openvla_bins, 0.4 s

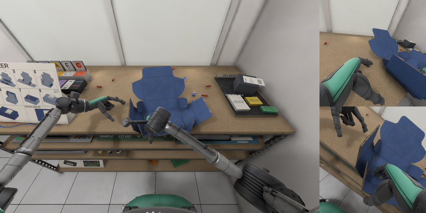R -44 128 549, -8 78 62, -10 -62 78, 73, tips 15 4 124, 21 87 126, 4 98 124, -12 88 121, -28 86 109. L -220 21 606, 77 55 33, -25 73 -64, 96, tips 15 12 123, 24 -106 124, 6 -107 125, -10 -40 66, -21 -39 59. Base. Head 0 42. Camera 1334, 0 -68 -73

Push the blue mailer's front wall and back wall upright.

127 120 131 100 124 126 152 129 134 128 128 125 128 128 130 128 128 126 128 128 128 128 128 128 128 128 128 128 255 128 128 128 128 128 128 128 128 128 128 128 128 128 128 128 128 128 128 128 128
